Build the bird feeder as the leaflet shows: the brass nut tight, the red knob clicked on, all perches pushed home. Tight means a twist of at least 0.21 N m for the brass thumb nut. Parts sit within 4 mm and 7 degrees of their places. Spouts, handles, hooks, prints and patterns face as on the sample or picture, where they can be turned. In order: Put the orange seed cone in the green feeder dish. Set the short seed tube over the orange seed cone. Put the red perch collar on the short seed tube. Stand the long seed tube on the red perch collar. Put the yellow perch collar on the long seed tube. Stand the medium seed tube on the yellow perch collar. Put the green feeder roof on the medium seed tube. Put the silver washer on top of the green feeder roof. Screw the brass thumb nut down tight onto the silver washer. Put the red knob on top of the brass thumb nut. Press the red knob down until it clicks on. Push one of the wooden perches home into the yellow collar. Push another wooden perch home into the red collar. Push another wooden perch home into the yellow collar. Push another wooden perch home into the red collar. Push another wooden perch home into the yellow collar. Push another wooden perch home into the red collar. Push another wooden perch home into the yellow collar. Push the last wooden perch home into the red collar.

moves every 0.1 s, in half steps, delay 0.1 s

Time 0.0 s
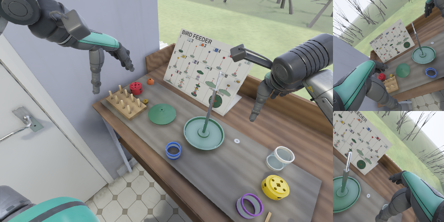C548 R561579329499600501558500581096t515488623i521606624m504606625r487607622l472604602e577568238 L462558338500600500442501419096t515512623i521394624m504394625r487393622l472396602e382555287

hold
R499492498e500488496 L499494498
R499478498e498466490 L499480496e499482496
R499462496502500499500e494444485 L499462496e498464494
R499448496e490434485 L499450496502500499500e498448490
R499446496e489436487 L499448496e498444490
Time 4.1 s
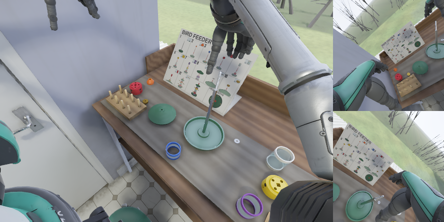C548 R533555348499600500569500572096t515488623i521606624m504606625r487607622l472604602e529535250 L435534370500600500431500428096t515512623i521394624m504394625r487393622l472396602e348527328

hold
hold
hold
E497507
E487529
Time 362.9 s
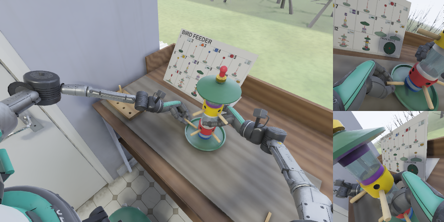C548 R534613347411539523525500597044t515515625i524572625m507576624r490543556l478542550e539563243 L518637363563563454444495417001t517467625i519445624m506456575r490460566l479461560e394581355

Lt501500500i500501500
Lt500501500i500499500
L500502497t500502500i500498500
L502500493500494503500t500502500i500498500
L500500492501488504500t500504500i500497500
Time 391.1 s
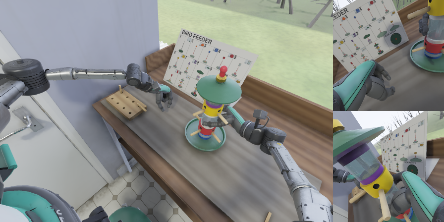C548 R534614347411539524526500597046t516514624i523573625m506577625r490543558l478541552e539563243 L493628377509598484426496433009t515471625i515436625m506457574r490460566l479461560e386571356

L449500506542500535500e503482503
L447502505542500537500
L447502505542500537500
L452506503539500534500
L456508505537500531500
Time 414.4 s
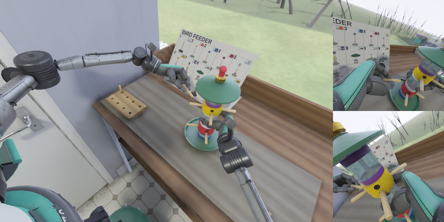C548 R535613348445539574580501560043t515518624i524574625m506578625r490543557l478541551e543588213 L514602377546558432417501445000t520457623i516436626m506456575r490460566l479461560e397567358

R494492503501480501500 L515494492487498495500
R497492503501482501500 L515496492489498497500
R506492500501482499500 L515496492489498497500
R510490499501480499500 L515496492489498497500e513518496
R507490499499478499500 L515496492489498497500
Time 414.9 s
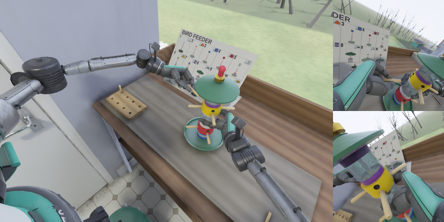C548 R534613348432538563568501573043t515518624i524574625m507578625r490543556l478541551e547562223 L519601375549548427418498443000t520457623i516436626m506456575r490460566l479461560e401571357

R503490500500476500500 L515496489492498497500
R500490503500468500500e481478550 L516494485492498497500e510516496
R497490503500456500500e477502558 L517496480492498497500e513524496
R497494503500454500500e478524558 L512498481493498498500
R499498501500460500500 L506498486
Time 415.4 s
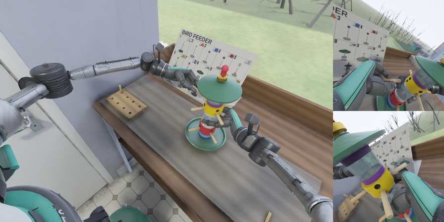C548 R534612348418538543547501588043t515518624i524574625m507578625r490543557l478541551e542552237 L524600372551540424418495442000t520457623i516436626m506456575r490460566l479461560e404576356

R497500500500472500500e484536536 L502496490
R494502500500482500500
R496502498
hold
hold
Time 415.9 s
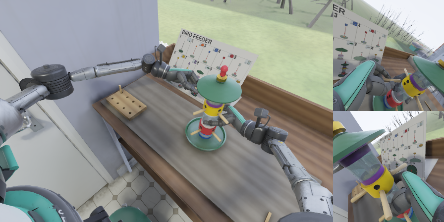C548 R534613347411539524526501596043t515518624i524574625m507578625r490543556l478541551e539559245 L525600370552539424419494442000t520457623i516436626m506456575r490460566l479461560e404576356

L500500500
L500500500500502500500
L503500497500510500500
L509498495501522499500
L512498492500528497500e562514484
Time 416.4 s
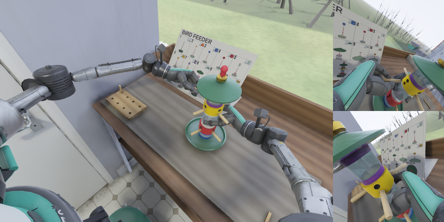C548 R534613347411539524527500596043t516518624i524574625m507578625r490543556l478541551e539559245 L525600369548539421416494446000t520457623i516436626m506456575r490460566l479461560e406576355

L513498491499528499500e568510479
L507500493500518500500
L502496496500508500500
hold
hold
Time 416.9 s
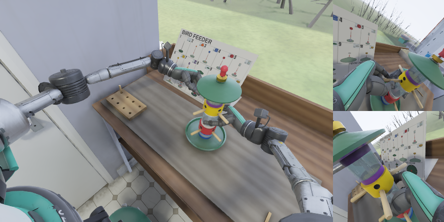C548 R534613347411539524527500596043t516518624i524574625m507578625r490543556l478541551e539559245 L527600367534538414408495461000t520457623i516436626m506456575r490460566l479461560e419578352

L500500500
hold
hold
L499498499
L500498494
L502498490
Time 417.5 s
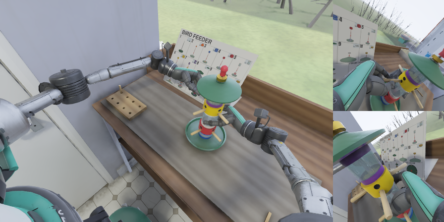C548 R534613347411539524527500596043t516518624i524574625m507578625r490543556l478541551e539559245 L527600367535538414408494461000t520457623i516436626m506456575r490460566l479461560e419578352

L502498487
L503498489
L502500490
L502500490t498497499i500503499
L502498493t498496498
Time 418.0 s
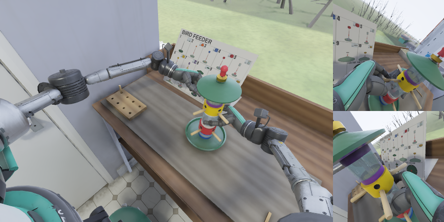C548 R534613347411539524527500596043t516518624i524574625m507578625r490543556l478541551e539559245 L528600366535538414408494460000t520457623i516436626m506456574r490460566l479461560e418578352

Lt499495498
Lt500494498
Lt500495498
hold
Lt499499500
Lt500499500i500501500
Lt500501500i500499500
hold
Lt500502500i500498500
Lt500502500i500497500
Lt500503500i500497500
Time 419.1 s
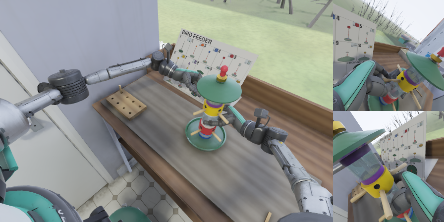C548 R534613347411539524526500596043t516518624i524574625m507578625r490543556l478541551e539559245 L528600365535538414408494460000t520459623i516435626m506456574r490460566l479461560e418578352

Lt500502500i500499500
Li500501500
Li500503500
hold
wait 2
L502498496501496501500
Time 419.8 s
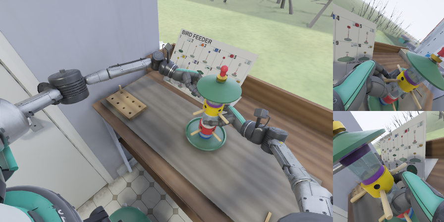C548 R534613347411539524526500596043t516518624i524574625m507578625r490543556l478541551e539559245 L528600365535538414408494460000t520461623i516435626m506456574r490460566l479461560e418578352

L503498497501488501500
L501498499503484503500
L501498499501484504500m500499501
L501496499501490501500
L500498497500496500500
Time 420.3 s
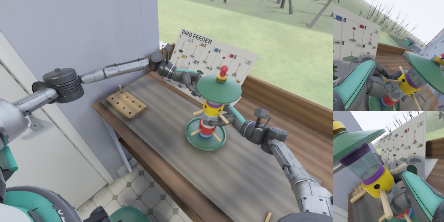C548 R534613347411539524526500596043t516518624i524574625m507578625r490543556l478541551e539559245 L528600366542540419413493451001t520462623i516435626m506456574r490460566l479461560e413578354

L500498497500498500500
hold
Lt501499500
hold
Lt501498499m500501501
L500498500t500498499
L500498500503502500500
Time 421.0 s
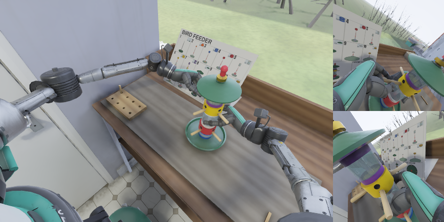C548 R534613347411539524526500596043t516518624i524574625m507578625r490543556l478541551e539559245 L529600366544540420414493449001t520462623i516435626m506456575r490460566l479461560e411578354

L500496500
L499496501503502500500
hold
Lm500500499
Lt500501500
hold
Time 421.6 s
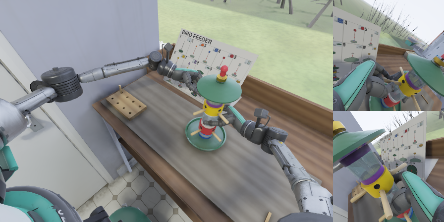C548 R534613347411539524526500596043t516518624i524574625m507578625r490543556l478541551e539559245 L529599366543542420413494451000t520461623i516436626m506456575r490460566l479461560e412577354

hold
Lt498505501
Lt497507501i499500500
L497498500t496507501
Lt497505501
Li500501500
hold
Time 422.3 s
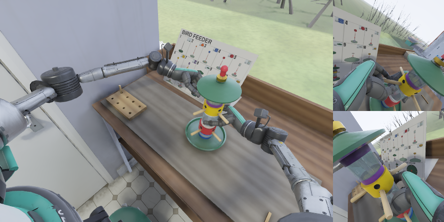C548 R534613347411539524526500596043t516518624i524574625m507578625r490543556l478541551e539559245 L528599366543542420413494451008t516469624i515436626m507456574r490460566l479461560e412577354

Lt499501500
hold
L499498499
Rt506547480i498477494m498477493l500501500 L499498496
L499498496503498500500
L500500497
hold
L499500499
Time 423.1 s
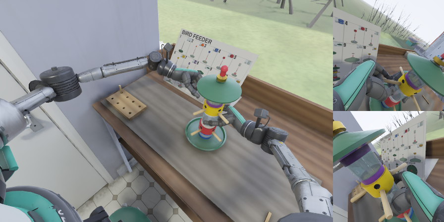C548 R534613347411539524526500596043t516518624i525574625m506578625r490543556l478542551e539559245 L529599366543543421414494450009t515470624i515436626m507456574r490460566l479461560e411577354

hold
L499498499
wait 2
Lt503497500i501503499
Lt502497500
hold
Lt501497500i501502500
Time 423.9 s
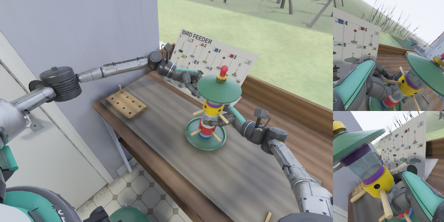C548 R534613347411539524526500597043t516518624i525574625m506578625r490543556l478542551e539559245 L529599366543543421414494450006t517468624i516438625m507456574r490460566l479461560e411577354

Lt501496500
hold
Lt500496500
Lt500496499
Lt501495499
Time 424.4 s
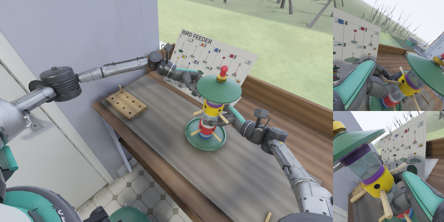C548 R534613347411539524526500597043t516518624i525574625m506578625r490543556l478542551e539559245 L529599366543543421414494450001t518463624i517438626m507456574r490460566l479461560e411577354

Lt501495499
hold
Lt501495499
Lt501498500i501502500
Lt501500500i501503499
Lt500503500
